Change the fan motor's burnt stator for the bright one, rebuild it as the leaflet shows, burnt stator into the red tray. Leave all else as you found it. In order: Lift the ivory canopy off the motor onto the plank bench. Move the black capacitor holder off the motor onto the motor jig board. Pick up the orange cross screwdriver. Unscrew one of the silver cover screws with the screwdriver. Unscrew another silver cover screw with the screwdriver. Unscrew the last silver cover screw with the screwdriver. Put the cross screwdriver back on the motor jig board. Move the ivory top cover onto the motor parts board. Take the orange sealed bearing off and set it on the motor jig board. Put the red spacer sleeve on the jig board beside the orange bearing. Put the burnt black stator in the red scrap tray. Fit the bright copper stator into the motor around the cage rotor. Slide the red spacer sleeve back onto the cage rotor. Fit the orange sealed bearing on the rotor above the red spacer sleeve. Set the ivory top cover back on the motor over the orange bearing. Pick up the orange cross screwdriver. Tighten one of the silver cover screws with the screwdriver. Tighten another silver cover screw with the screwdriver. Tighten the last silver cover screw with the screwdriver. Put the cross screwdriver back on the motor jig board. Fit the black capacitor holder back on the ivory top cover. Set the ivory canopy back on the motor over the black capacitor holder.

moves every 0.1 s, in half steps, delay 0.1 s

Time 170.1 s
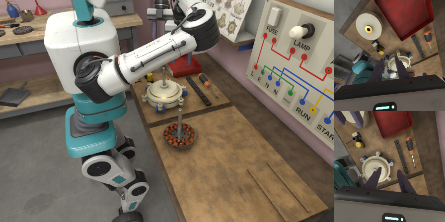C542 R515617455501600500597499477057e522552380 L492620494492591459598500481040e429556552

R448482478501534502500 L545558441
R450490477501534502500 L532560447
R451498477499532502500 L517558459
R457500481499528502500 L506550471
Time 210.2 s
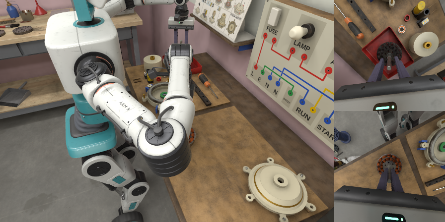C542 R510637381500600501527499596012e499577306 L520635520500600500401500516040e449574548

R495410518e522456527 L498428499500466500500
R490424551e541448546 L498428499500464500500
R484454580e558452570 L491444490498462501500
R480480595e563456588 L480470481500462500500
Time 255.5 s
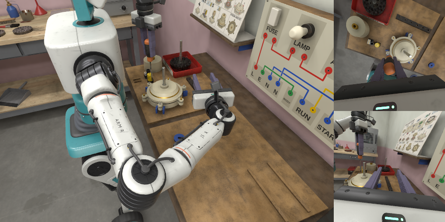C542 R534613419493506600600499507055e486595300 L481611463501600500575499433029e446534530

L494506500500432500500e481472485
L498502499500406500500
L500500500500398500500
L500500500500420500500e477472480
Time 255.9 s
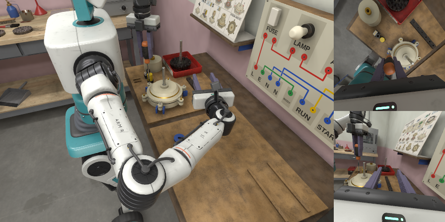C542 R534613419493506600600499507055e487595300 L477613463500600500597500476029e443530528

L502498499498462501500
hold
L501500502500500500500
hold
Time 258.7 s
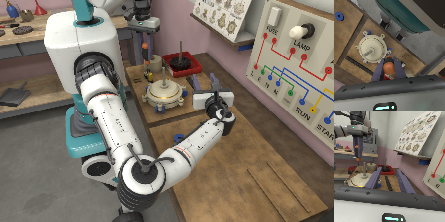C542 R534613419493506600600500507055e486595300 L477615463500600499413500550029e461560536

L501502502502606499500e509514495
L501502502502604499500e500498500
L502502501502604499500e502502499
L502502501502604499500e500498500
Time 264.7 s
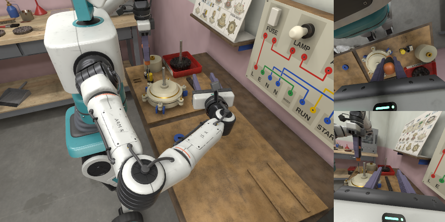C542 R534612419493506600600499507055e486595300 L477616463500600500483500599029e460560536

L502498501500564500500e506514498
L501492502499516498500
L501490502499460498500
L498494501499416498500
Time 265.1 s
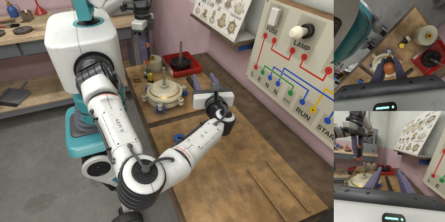C542 R534613419493506600600500507055e486595300 L477615463501600500525500597029e462563535

L499498498500398500500e485466500
L501500498500394500500
L502500501498394501500
L501500502498394501500e481470499
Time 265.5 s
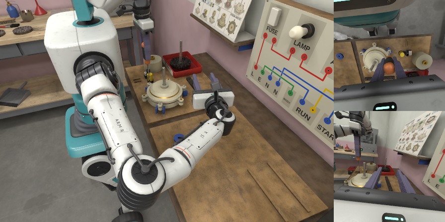C542 R534613419493506600600499507055e486595300 L477614463501600501460500592029e460556535

L499500498500394500500
L501498498500394500500
L501498498500394500500
L500500500500394500500
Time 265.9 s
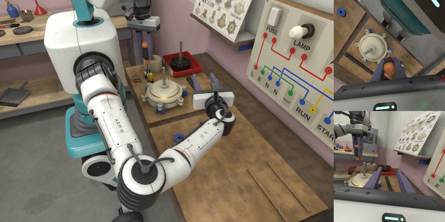C542 R534613419493506600600500507055e486595300 L477614463500600501403500525029e456550535

L498500501499394498500
L499500502498394499500
L501500502498394501500e477468494
L499500498500394500500
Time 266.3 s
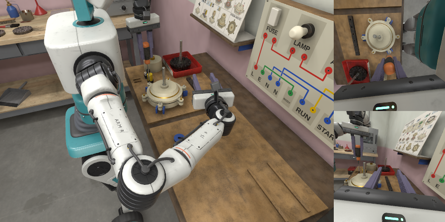C542 R534613419493506600600500507055e486595300 L477615463501600500415501448029e453545534

L500498500500394500500
L501498502498394501500e478470490
L502500501498394501500
L499500498500394500500e478462481
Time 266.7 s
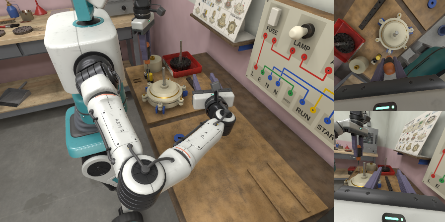C542 R534613419493506600600500507055e486595300 L477614463500600500469500405029e448538532

L498498499499394498500
L498498501499394498500
L500500500500394500500e474464476
L501500502498394501500
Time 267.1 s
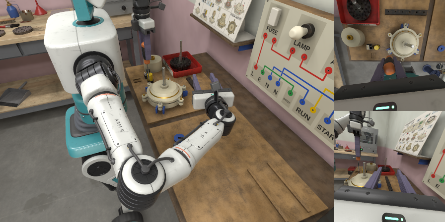C542 R534613419493506600600500507055e486595300 L477614463501600500547500412029e443530528

L501500498500394500500
L500500500500400500500e486478481
L498498501499438498500
hold
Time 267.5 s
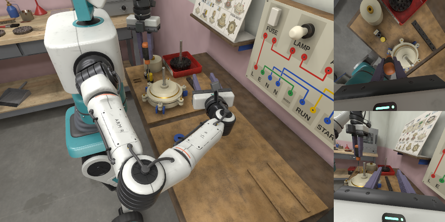C542 R534613419493506600600500507055e486595300 L477614463500600501597500477029e438523523

L500500500500498500500
hold
hold
L499506498
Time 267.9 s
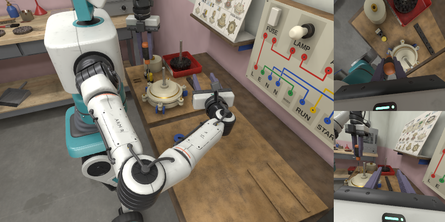C542 R534613419493506600600500507055e486595300 L477614463501600500598499481029e438523522

L502512501499506502500
L502510499501544502500
L500504500500584500500
L499506498500604500500
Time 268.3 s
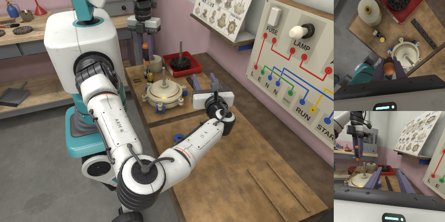C542 R534613419493506600600500507055e486595300 L477616463500600501591500459029e440525523

L501506502498608501500e525540528
L501504502498608501500
L501504502498608501500
L500504500500608500500e524538518
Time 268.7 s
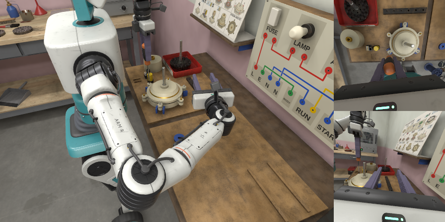C542 R534613419493506600600500507055e486595300 L478616463500600500534500406029e445533529

L500504500500608500500
L500504500500608500500e520534513
L498504501500608500500
L498504501500608500500
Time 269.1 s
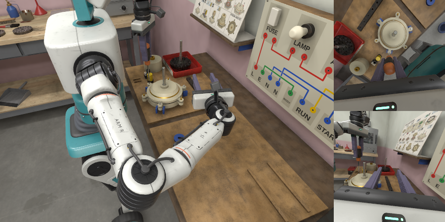C542 R534613419493506600600500507055e486595300 L478616463500600500456500410029e450541533

L498504501500608500500e519534509
L502504499501608502500
L502504499501608502500e518530505
L498504501500608500500
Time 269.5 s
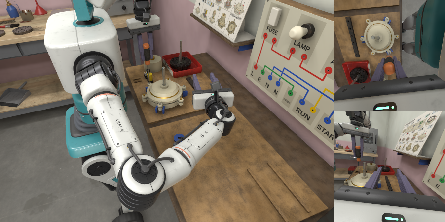C542 R534613419493506600600499507055e486595300 L478616463500600501405500470029e455548534

L500504500500608500500
L501504502500606500500e514532506
L501504504498606501500
L501504502500608500500
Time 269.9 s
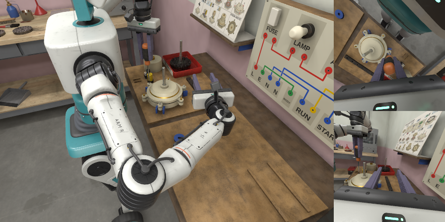C542 R534613419493506600600500507055e486595300 L477616463500600500412500548029e458554535

L501504502500608500500e515532502
L501504502500608500500
L502504501500608500500
L499504502499608498500e510528499
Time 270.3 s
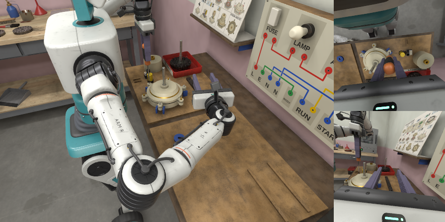C542 R534613419493506600600499507055e486595300 L477616463500600500474500596029e462561535

L499502502499600498500e497502503
L502496499500564500500
L502490499500516500500e497486497
L502492499500460500500e490476501
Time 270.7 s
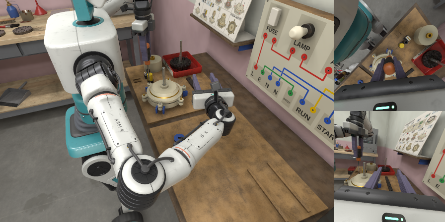C542 R534613419493506600600500507055e486595300 L477615463500600500531500595029e463563535

L501496502500416500500e484470503
L500498500500396500500
L500500500500394500500
L500500500500394500500e483468499
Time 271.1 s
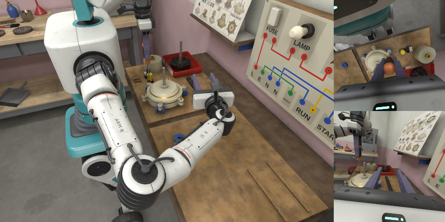C542 R534613419493506600600500507055e486595300 L478615463500600500469500595029e460558535

L500498500500394500500
L500498500500394500500
L500500500500394500500
L500500500500394500500
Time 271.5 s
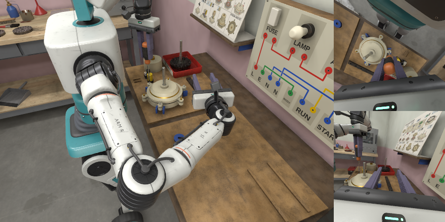C542 R534613419493506600600500507055e486595300 L478614463500600500410500544029e457552535

L498500501500394500500
L500500500500394500500
L500498500500394500500e480466489
L500498500500394500500
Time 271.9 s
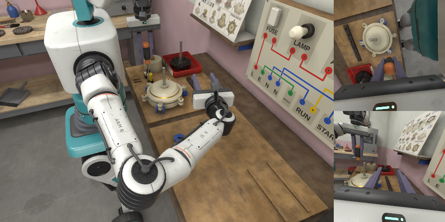C542 R534613419493506600600500507055e486595300 L478615463500600500406500465029e454546534

L499500498500394500500e480464487
L499500498500394500500
L500498500500394500500
L500500500500394500500e477466486
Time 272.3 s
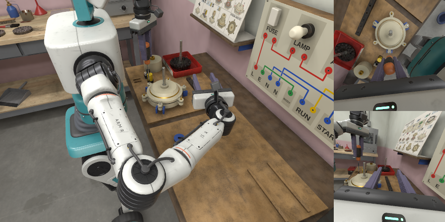C542 R534613419493506600600499507055e486595300 L477615463500600500460500408029e449538532

L502500499500394500500
L502498499500394500500e475464480
L502498499500394500500
L498500501499394498500e472464477
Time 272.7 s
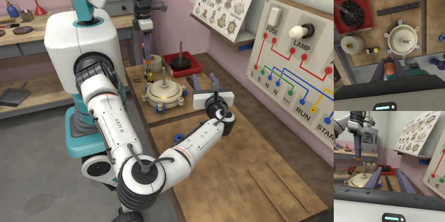C542 R534613419493506600600500507055e486595300 L478614463500600500539501408029e444531528

L496500501499394498500
L500500500500394500500
L500500500500402500500e487482483
L500506500500438500500e499500498
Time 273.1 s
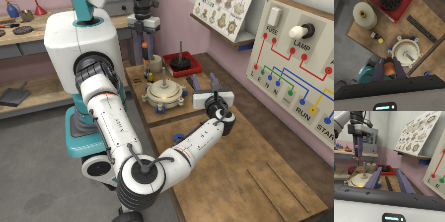C542 R534613419493506600600499507055e486595300 L477615463500600500589500455029e439524523

L500512500500486500500
L500510500500542500500
L500504500500586500500
L501506502498604501500
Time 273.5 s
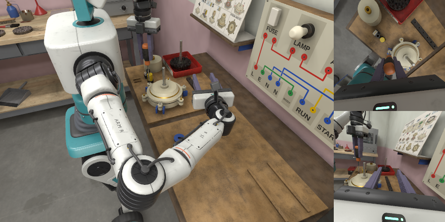C542 R534613419493506600600499507055e486595300 L477616463500600501591500459029e440525523

L501506502498608501500
L499504498500608500500e525536522
L500504500500608500500
L500504500500610500500e522536519
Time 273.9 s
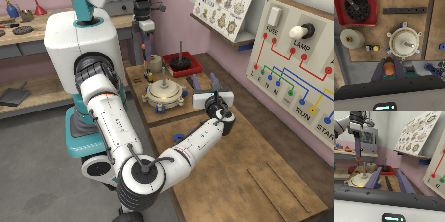C542 R534613419493506600600500507055e486595300 L477616463500600501544500410029e446533529

L501504502498610501500
L500504500500608500500e521534515
L500504500500608500500
L500504500500610500500e520534511
